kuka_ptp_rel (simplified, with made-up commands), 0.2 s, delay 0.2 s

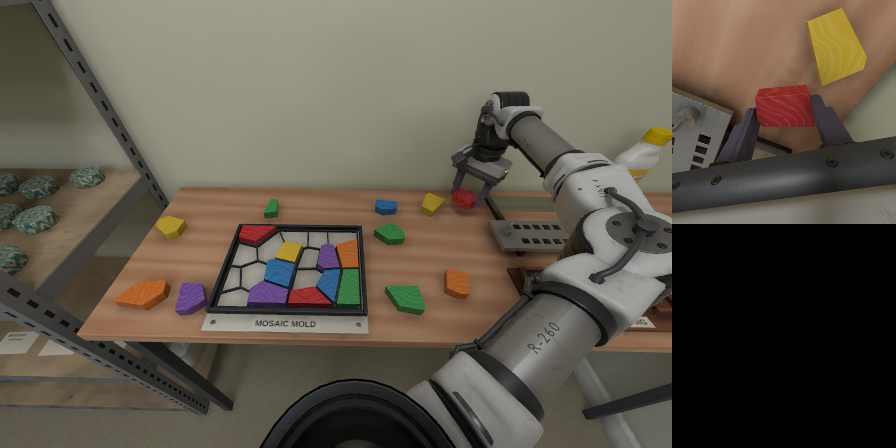R joints 52 104 -96 64 -76 91 51, 844 -220 66, 1 -1 -100, 64 77 0, 56. Torso joints 612. Base. Camera 250 15 503, 69 13 -71, 19 -98 0

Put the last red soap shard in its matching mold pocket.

PTP_REL {A1 1.80, A2 0.60, A3 2.12, A4 9.03, A5 0.29, A6 -0.06, A7 -7.07}
GRIP(53.4)
